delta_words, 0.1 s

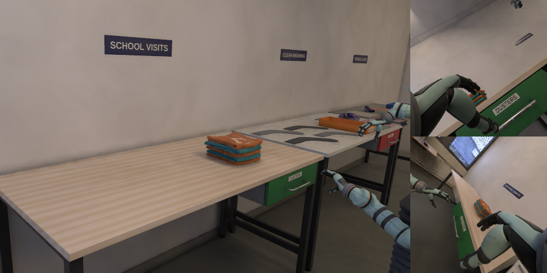R 835 373 1693, -31 95 -2, -95 -31 -6, 70, tips 12 -2 105, 18 81 106, 4 80 105. L 587 550 1497, -38 48 79, 35 87 -35, 70, tips 13 2 104, 18 -81 105, 3 -80 105. Base. Camera 1336, 1 24 97, 100 -5 0

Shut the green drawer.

done
